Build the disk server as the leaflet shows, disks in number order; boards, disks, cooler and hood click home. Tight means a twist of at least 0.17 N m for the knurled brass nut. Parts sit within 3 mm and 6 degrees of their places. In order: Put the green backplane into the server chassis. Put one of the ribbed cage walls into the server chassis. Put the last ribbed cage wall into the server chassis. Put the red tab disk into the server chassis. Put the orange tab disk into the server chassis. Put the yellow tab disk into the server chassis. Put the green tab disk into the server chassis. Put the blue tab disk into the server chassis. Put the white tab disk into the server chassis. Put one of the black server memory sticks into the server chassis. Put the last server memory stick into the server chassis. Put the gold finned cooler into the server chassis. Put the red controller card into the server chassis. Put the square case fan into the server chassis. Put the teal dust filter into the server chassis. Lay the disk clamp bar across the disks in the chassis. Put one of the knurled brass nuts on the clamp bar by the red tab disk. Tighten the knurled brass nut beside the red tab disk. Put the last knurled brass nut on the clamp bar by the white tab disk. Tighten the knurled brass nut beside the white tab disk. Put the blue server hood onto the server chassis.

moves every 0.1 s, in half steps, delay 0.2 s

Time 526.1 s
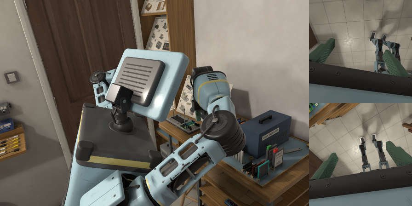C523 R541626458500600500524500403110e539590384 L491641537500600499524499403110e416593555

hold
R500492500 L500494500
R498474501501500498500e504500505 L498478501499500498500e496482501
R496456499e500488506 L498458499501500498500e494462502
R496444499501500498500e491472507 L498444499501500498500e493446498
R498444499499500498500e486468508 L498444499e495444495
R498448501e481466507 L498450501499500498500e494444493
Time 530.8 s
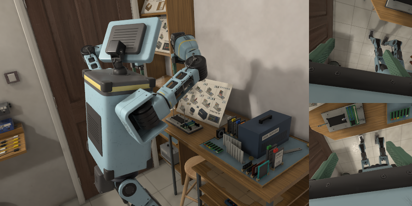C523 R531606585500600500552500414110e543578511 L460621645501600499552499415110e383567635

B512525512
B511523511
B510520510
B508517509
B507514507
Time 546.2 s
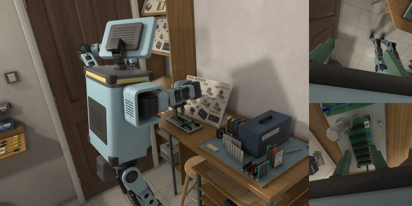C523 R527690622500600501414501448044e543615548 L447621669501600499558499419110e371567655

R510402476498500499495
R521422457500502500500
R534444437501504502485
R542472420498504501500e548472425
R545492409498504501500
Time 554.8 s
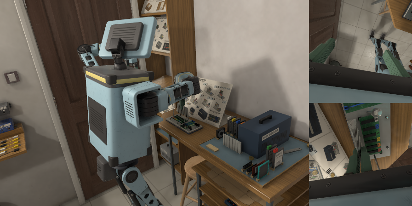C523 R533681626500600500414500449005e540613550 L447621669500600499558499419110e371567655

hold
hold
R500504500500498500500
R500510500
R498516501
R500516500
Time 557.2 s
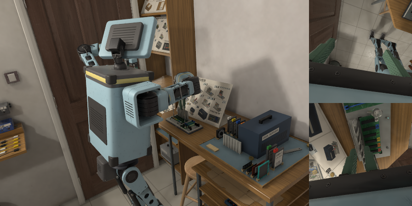C523 R534676625500600500414500449018e542609549 L447621669501600499558499419110e371567655

R531472469498536501500
R530486467500536500506
R532494466500536500500e526486466
R534498466500536500500
R532500464500536500500
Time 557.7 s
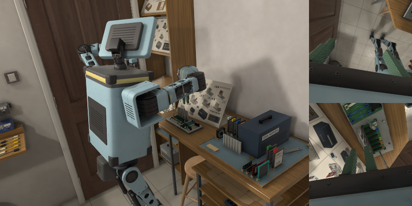C523 R541668618500600500403500475024e549604541 L447621669500600499558499419110e371567655

R531502462498536501500
R530498465498536501500
R528498465500536500500
R528500465500536500500
R530500465500536500500
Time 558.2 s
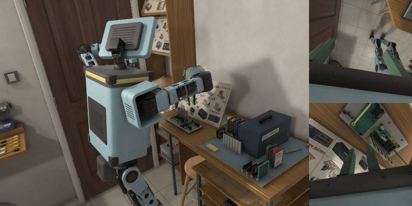C523 R549667609500600500400500506024e554603533 L447621669501600499558499419110e371567655

R527500463500536500500
R527500463500536500500
R527500463498536501500
R527500462498536501500
R525500462500534500500
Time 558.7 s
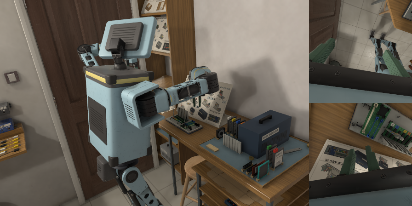C523 R557667599500600500408500540024e559602523 L447621669501600499558499419110e371567655

R527500462500536500500
R526500460500536500500
R523500463500532500500
R513500478500520500500
hold
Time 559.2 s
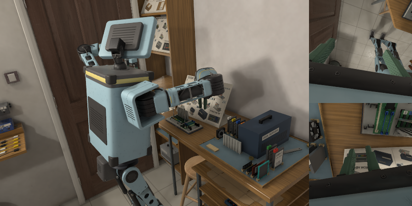C523 R565667587500600500430500571024e564601510 L447621669501600499558499419110e371567655

hold
R500500500498500501500
hold
R501500498500502500500
R510498483499516498500
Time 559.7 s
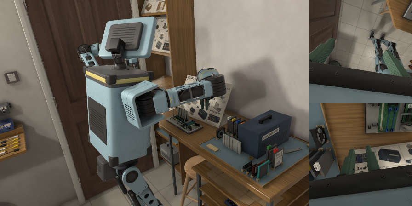C523 R566667585500600500434500575024e564601510 L447621669501600499558499419110e371567655

R520498468499530498500e506490469
R522500459500536500500e506490461
R520502459501536502500
R520498461500536500500
R520500459500536500500
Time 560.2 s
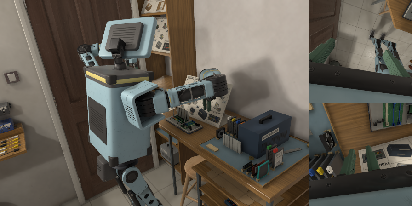C523 R569667579500600500449500586024e565600504 L447621669500600499558499419110e371567655

R519500457500536500500
R519500457500536500500
R520500459500536500500
R518500460498536501500
R516500458498536501500
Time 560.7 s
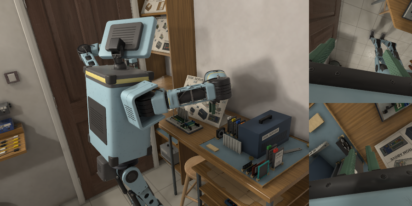C523 R574667568500600500481500598024e566599493 L447621669501600499558499419110e371567655

R515500456500536500500
R516500454500536500500
R516500454500536500500
R515500456500536500500
R513498457500536500500e494494462
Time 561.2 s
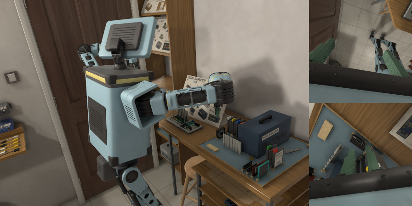C523 R580667555500600500519500598024e565600479 L447621669501600499558499419110e371567655

R513498455498534501500e492492463
R513500455498536501500
R513500455500536500500
R510502454500536500500
R510500454500536500500
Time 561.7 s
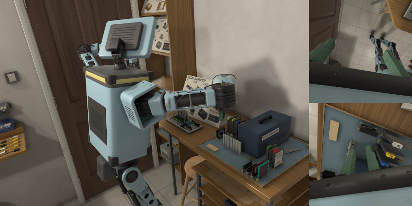C523 R583667543500600500552500586024e563599469 L447621669501600499558499419110e371567655

R510498454500536500500
R509500456500536500500
R508502461498534501500
R507508465498530501500
R507516471500524500500
